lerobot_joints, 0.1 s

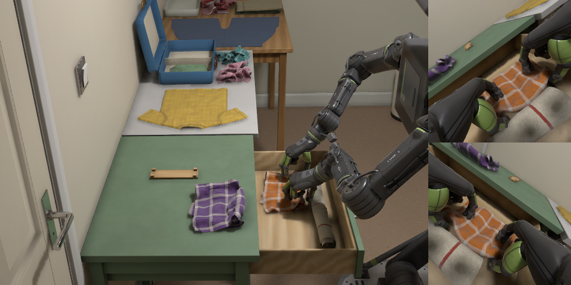R joints 32 58 -77 116 5 -43 78, 399 -181 700, 7 17 -98, 98 17 10, 43, tips 15 18 125, 23 76 125, 6 76 125, -10 41 66, -22 40 59. L joints 49 18 -98 102 4 -69 95, 396 -52 696, 6 -17 -98, -98 17 -9, 42, tips 15 -18 124, 24 -76 126, 6 -76 125, -10 -40 66, -21 -39 60. Torso joints 384. Base. Camera 587 1552 1828, 5 -87 -50, -100 -4 -3
{"right_j1.pos": 32.3, "right_j2.pos": 58.2, "right_j3.pos": -76.8, "right_j4.pos": 115.6, "right_j5.pos": 5.3, "right_j6.pos": -43.4, "right_j7.pos": 77.8, "right_grip.pos": 45, "right_thumb_x.pos": 15.1, "right_thumb_y.pos": 17.7, "right_thumb_z.pos": 124.5, "right_index_x.pos": 23.4, "right_index_y.pos": 75.9, "right_index_z.pos": 125.2, "right_middle_x.pos": 6.4, "right_middle_y.pos": 75.6, "right_middle_z.pos": 125.3, "right_ring_x.pos": -9.7, "right_ring_y.pos": 40.5, "right_ring_z.pos": 66.3, "right_little_x.pos": -21.8, "right_little_y.pos": 39.5, "right_little_z.pos": 59.1, "left_j1.pos": 49.4, "left_j2.pos": 18.3, "left_j3.pos": -97.9, "left_j4.pos": 102.1, "left_j5.pos": 4.0, "left_j6.pos": -69.3, "left_j7.pos": 95.2, "left_grip.pos": 44, "left_thumb_x.pos": 15.1, "left_thumb_y.pos": -18.3, "left_thumb_z.pos": 124.2, "left_index_x.pos": 23.6, "left_index_y.pos": -75.6, "left_index_z.pos": 125.7, "left_middle_x.pos": 6.2, "left_middle_y.pos": -75.8, "left_middle_z.pos": 125.2, "left_ring_x.pos": -9.9, "left_ring_y.pos": -40.2, "left_ring_z.pos": 66.1, "left_little_x.pos": -21.3, "left_little_y.pos": -38.8, "left_little_z.pos": 59.5, "t1.pos": 384.1, "forward.pos": 0.0, "left.pos": 0.0, "turn_left.pos": 0.0}

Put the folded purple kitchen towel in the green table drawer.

{"right_j1.pos": 32.6, "right_j2.pos": 59.3, "right_j3.pos": -76.5, "right_j4.pos": 117.9, "right_j5.pos": 6.0, "right_j6.pos": -44.6, "right_j7.pos": 77.6, "right_grip.pos": 45, "right_thumb_x.pos": 15.4, "right_thumb_y.pos": 17.0, "right_thumb_z.pos": 123.7, "right_index_x.pos": 23.5, "right_index_y.pos": 76.2, "right_index_z.pos": 124.6, "right_middle_x.pos": 6.4, "right_middle_y.pos": 75.5, "right_middle_z.pos": 125.4, "right_ring_x.pos": -9.7, "right_ring_y.pos": 40.6, "right_ring_z.pos": 66.4, "right_little_x.pos": -21.4, "right_little_y.pos": 39.6, "right_little_z.pos": 58.6, "left_j1.pos": 49.8, "left_j2.pos": 18.6, "left_j3.pos": -97.4, "left_j4.pos": 104.5, "left_j5.pos": 4.7, "left_j6.pos": -71.4, "left_j7.pos": 94.8, "left_grip.pos": 45, "left_thumb_x.pos": 15.0, "left_thumb_y.pos": -18.4, "left_thumb_z.pos": 124.2, "left_index_x.pos": 23.8, "left_index_y.pos": -76.3, "left_index_z.pos": 125.3, "left_middle_x.pos": 6.4, "left_middle_y.pos": -76.1, "left_middle_z.pos": 125.7, "left_ring_x.pos": -9.9, "left_ring_y.pos": -40.2, "left_ring_z.pos": 66.1, "left_little_x.pos": -20.8, "left_little_y.pos": -39.0, "left_little_z.pos": 59.2, "t1.pos": 384.1, "forward.pos": 0.0, "left.pos": 0.0, "turn_left.pos": 0.0}
